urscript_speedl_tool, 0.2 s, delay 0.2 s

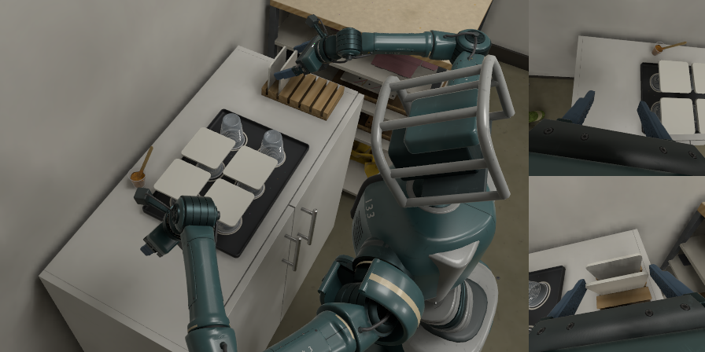R 100 1101 1217, -67 65 36, 47 -1 88, 110. L -174 1011 604, -39 86 31, 62 0 78, 76. Base. Camera 2002, 2 80 60, 100 -3 0

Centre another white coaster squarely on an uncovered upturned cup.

speedl(in_tool([-0.029, -0.001, 0.026, 0.00, 0.00, 0.00]), a=5) # right
rq_move(0) # right
speedl(in_tool([0.000, 0.000, 0.000, 0.00, 0.00, 0.00]), a=5) # left
rq_move(80) # left
set_base([0.000, 0.000, 0.00])
